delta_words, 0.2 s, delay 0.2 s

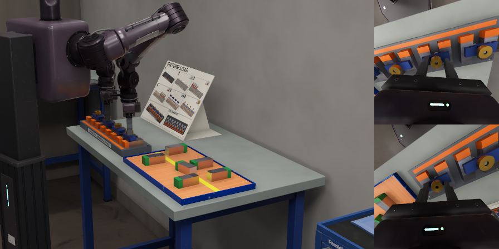R -227 679 2237, 0 100 0, -10 0 99, 39. L -341 678 2441, 0 100 0, -19 0 98, 39. Base. Camera 744, 0 28 96, 100 0 0

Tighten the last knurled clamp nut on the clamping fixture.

R right 0 ccw 25 L left 1 down 1 ccw 25 B500500500
